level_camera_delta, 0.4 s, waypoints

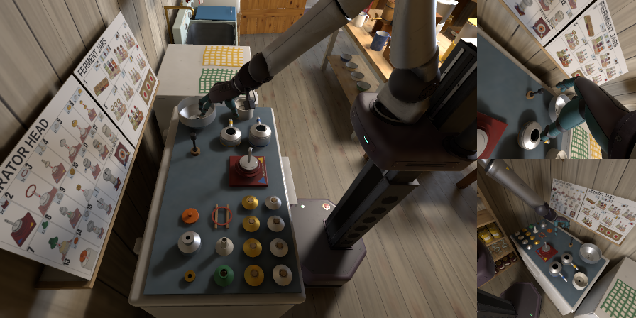R -44 544 659, -5 97 25, -100 -6 4, 96, tips 15 -12 123, 24 105 124, 6 106 125, -10 40 66, -21 39 60. Base. Camera 801, 3 77 64, 100 -4 0

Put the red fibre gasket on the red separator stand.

R484510319481471502500t500500500m500500500r500500500l501500500 B500500500
